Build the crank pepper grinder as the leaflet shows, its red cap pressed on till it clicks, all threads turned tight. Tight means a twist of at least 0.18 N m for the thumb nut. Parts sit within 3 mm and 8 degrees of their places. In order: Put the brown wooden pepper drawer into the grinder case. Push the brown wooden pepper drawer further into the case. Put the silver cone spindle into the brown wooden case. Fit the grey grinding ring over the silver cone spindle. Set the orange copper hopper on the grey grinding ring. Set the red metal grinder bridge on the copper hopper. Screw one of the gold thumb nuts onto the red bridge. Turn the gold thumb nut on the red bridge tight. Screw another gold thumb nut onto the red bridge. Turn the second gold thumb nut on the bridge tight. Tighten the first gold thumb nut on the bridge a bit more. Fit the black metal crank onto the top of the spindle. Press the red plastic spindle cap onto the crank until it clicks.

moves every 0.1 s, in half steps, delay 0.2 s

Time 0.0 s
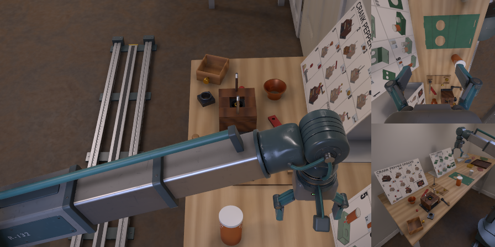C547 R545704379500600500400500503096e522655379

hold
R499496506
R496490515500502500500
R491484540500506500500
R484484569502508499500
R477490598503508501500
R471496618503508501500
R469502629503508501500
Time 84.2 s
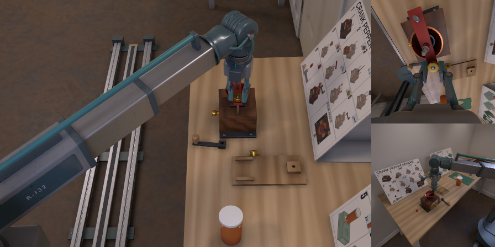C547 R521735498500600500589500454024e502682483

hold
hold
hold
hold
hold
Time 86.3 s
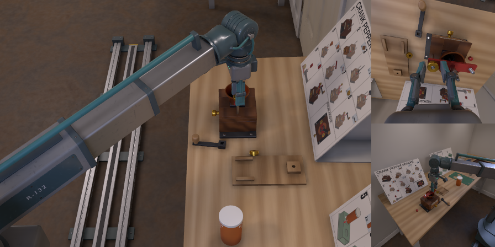C547 R521735498500600500465500593035e502682483

R500500500500358500500
R500500500500358500500
R500500500500358500500
R500500500500356500500
R500500500500356500500
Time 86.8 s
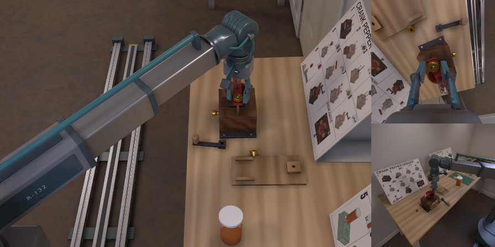C547 R521735498500600500402500518035e502682483

R500500500500356500500
R500500500500356500500
R500500500500356500500
R500500500500356500500
R500500500500356500500
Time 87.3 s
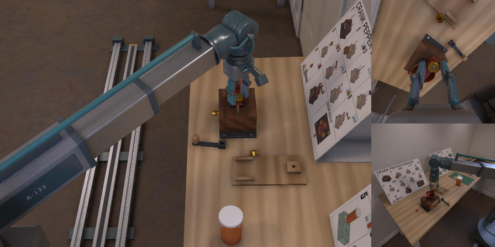C547 R521735498500600500434500425035e502682483

R500500500500356500500
R500500500500364500500
R500500500500402500500
hold
hold
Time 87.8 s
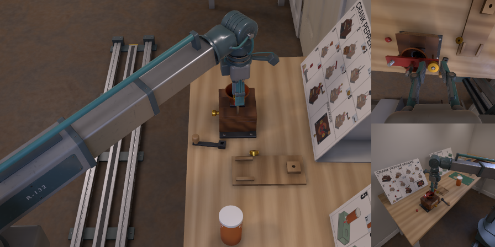C547 R521735498500600500524500403035e502682483

R500500500500494500478
hold
hold
hold
hold
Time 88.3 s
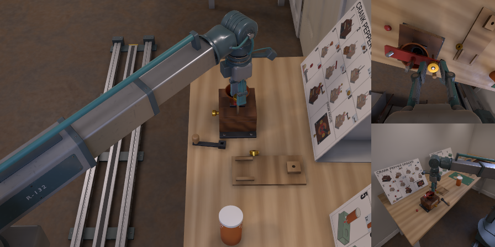C547 R521735498500600500533500405025e502682483

hold
R500500500500508500500
R500500500500542500500
R500500500500582500500
R500500500500612500500
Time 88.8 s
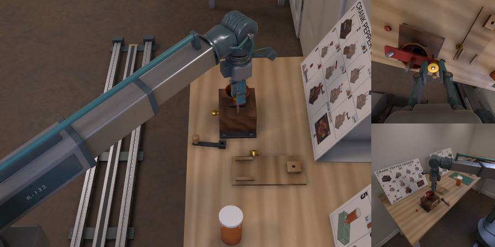C547 R521735498500600500526500404024e502682483

R500500500500626500500
R500500500502630499500
R500500500502632499500
R500500500502632499500
R500500500500632500500
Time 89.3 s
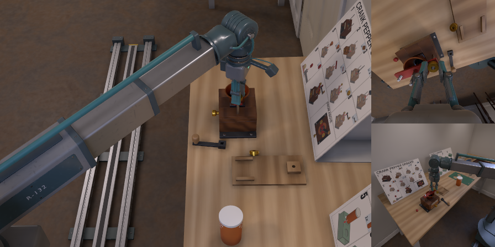C547 R521735498500600500444500417024e502682483

R500500500500630500500
R500500500500630500500
R500500500500632500500
R500500500500632500500
R501500502500632500500
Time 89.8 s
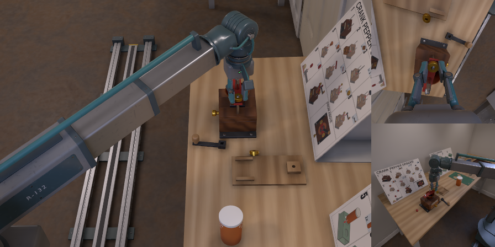C547 R521735498500600500400500496024e502682483

R501500502500624500516
R501500502500590500500
hold
hold
hold
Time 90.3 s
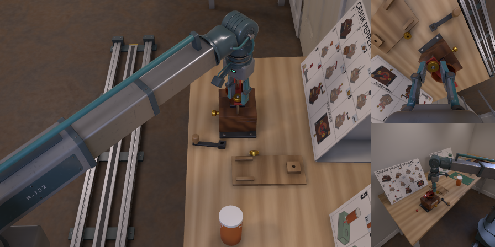C547 R522735498500600500424500566041e502682483

hold
hold
R500486500
R501474497500498500500
R504456488497486502500
R510448476495474503492
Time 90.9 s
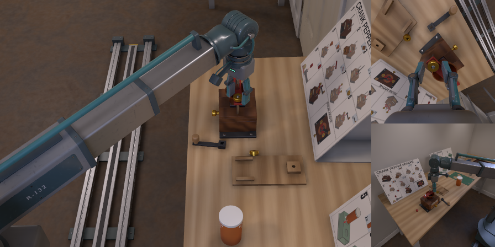C547 R522734498500600500426500567041e502680483

R516454463492462506500
R521470452490456507500
R525492444489454505500
R527514440489454505500
R526538442489454505500
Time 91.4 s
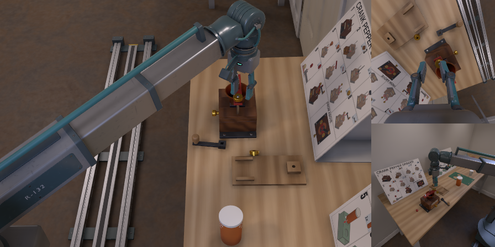C547 R525726491497600494411500546032e507674479

R526560442488456503500
R525586447489458502500
R520608455489462502500
R515616468491468501500
R510612479493476500500
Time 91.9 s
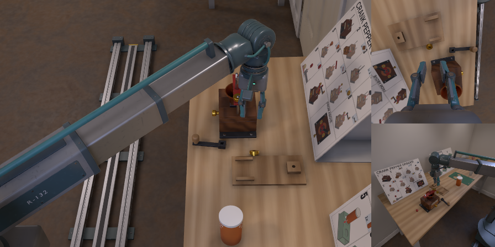C547 R530739479497599486401500517033e511686473

R507588488497484499500
R503562493
R501534497499496498500
hold
hold
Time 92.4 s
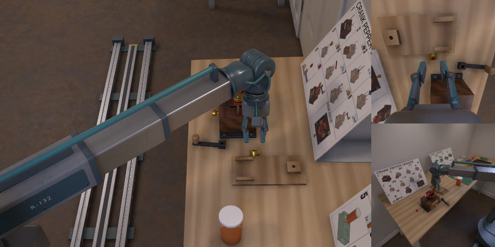C547 R531756476499598483400500505033e511701472

hold
hold
R499508498
R501516497
R500532493
R502542492
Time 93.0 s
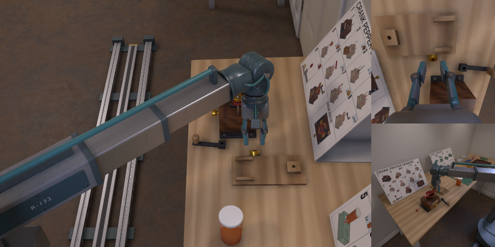C547 R531758476500598482400501505033e510703472

R502542492
R501534494
R499522496
R499512498
R499506498
